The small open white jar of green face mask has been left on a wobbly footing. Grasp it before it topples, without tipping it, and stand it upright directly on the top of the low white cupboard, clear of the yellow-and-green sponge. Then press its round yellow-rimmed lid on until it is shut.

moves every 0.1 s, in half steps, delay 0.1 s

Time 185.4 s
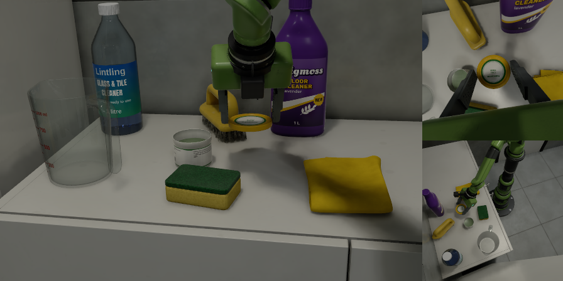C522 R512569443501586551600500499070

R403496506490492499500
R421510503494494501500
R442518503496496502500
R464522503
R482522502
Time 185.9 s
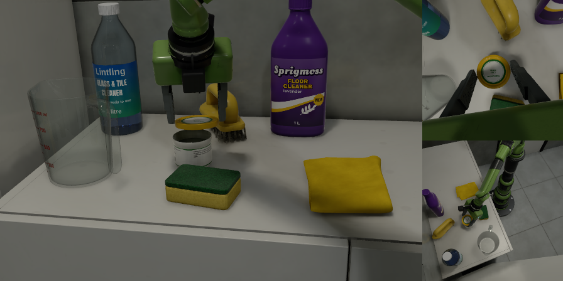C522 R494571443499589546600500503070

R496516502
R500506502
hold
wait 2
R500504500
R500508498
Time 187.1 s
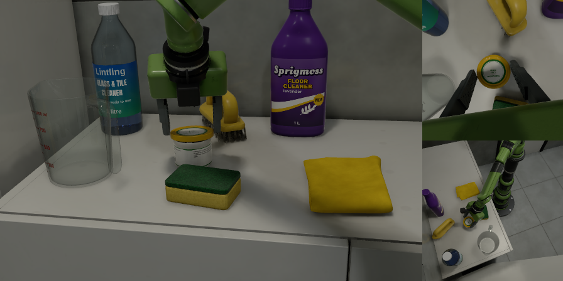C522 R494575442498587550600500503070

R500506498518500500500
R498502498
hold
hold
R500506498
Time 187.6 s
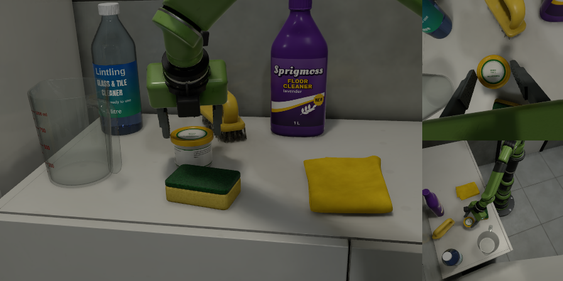C522 R494576442499583556600500503070

R500510498
R500516498
R500520498
R500522498
R502520498498500500500
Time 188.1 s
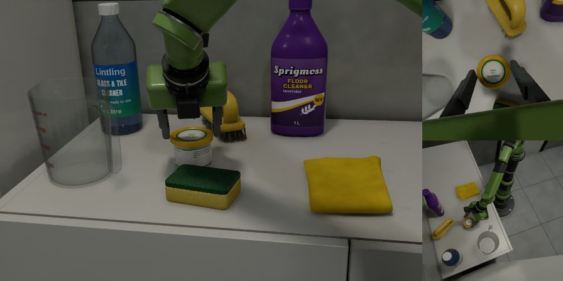C522 R494576442498582557600500504070

R502516498
R502508498
R502502498
R502498498
R502496498
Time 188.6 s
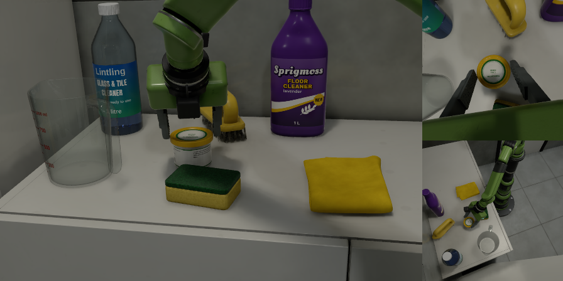C522 R494576442498582557600500504070

hold
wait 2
R498500500
R498504500500500500516
hold
hold
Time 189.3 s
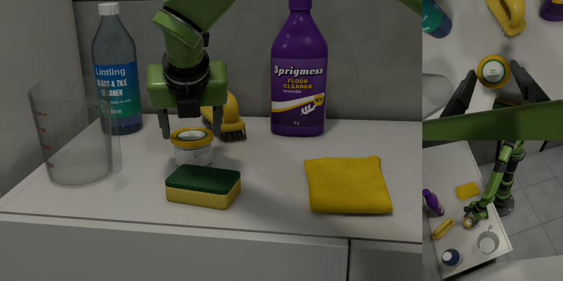C522 R494576442498582557600500503070

hold
hold
hold
R502498500500500500504
R502482500
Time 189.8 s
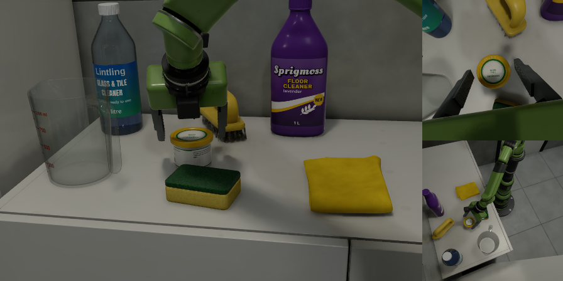C522 R494576442498583556600500503088

R500462500500500500508
R498440496
R499426492500500500507
R501422488
R501430486
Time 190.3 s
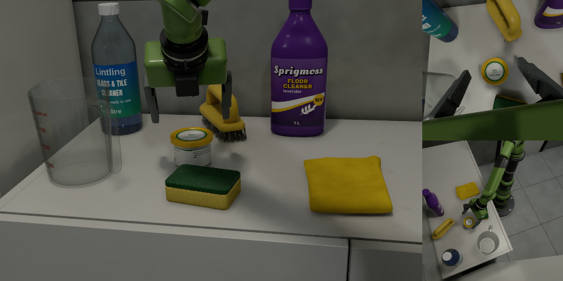C522 R494564441498582557600500504104

R501444486
R499456488
R501476494
R500490498
hold
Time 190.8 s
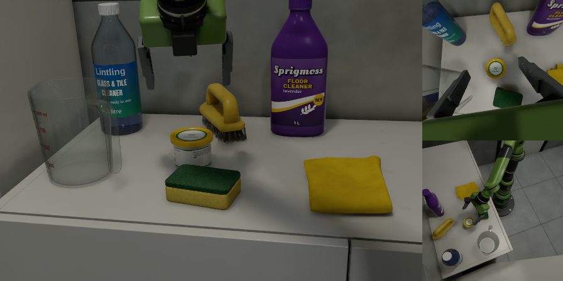C522 R494553438498583556600500504104

hold
hold
hold
hold
hold
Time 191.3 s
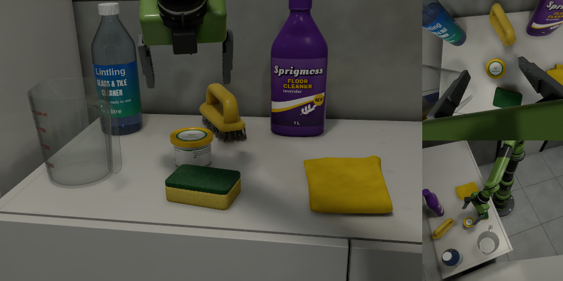C522 R494552438498583556600500503104

hold
hold
hold
hold
hold
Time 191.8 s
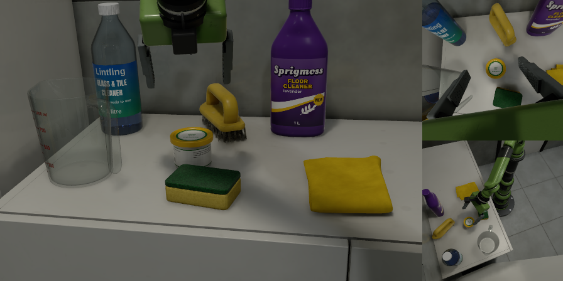C522 R494552438498583556600500503104

done
